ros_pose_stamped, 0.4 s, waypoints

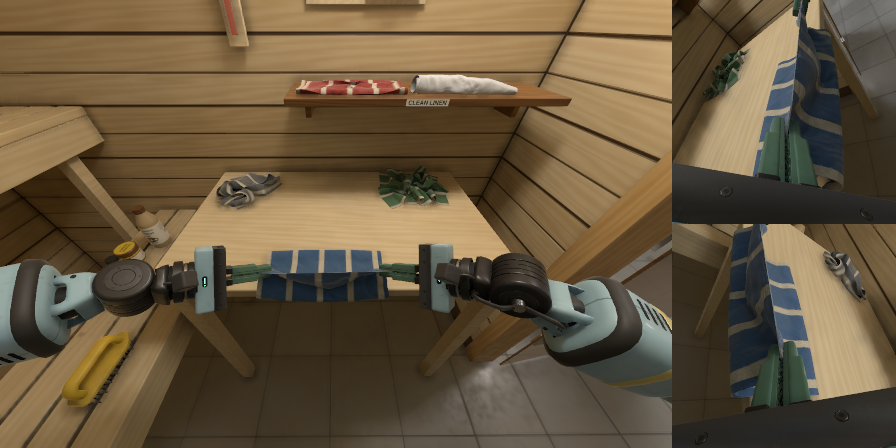R 492 -103 887, 44 78 -43, 70 0 71, 2. L 493 146 885, 40 -85 -33, -64 0 -76, 2. Base. Head 0 42. Camera 215 0 1263, 74 0 -67, 0 -100 0
right_pose: {position: {x: 0.4923, y: -0.1032, z: 0.8873}, orientation: {x: -0.467, y: -0.706, z: -0.530, w: 0.038}}
right_gripper: {position: 0.0019}
left_pose: {position: {x: 0.4928, y: 0.1457, z: 0.8845}, orientation: {x: 0.413, y: -0.704, z: 0.575, w: 0.054}}
left_gripper: {position: 0.0020}
base: {forward: 0.0000, left: 0.0000, turn_left: 0.000}
head: {pan: -0.002, tilt: 0.732}

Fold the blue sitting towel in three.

right_pose: {position: {x: 0.5034, y: -0.1046, z: 0.8887}, orientation: {x: -0.540, y: -0.705, z: -0.451, w: 0.085}}
right_gripper: {position: 0.0000}
left_pose: {position: {x: 0.5046, y: 0.1475, z: 0.8862}, orientation: {x: 0.498, y: -0.699, z: 0.499, w: 0.122}}
left_gripper: {position: 0.0000}
base: {forward: -0.0004, left: -0.0001, turn_left: 0.000}
head: {pan: -0.004, tilt: 0.732}
